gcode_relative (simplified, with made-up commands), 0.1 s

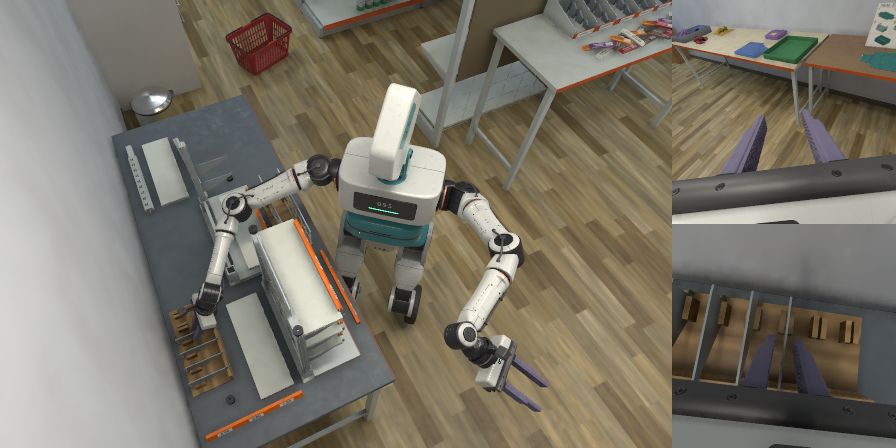R 584 -569 57, 27 -33 -91, -77 -64 0, 28. L 640 482 483, 21 86 -47, 97 -24 0, 54. Base. Camera 1040 83 1709, -52 -14 -84, -25 97 -1

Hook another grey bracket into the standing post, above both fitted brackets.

T1 G91 G1 X-0.1 Y0.6 Z-0.4
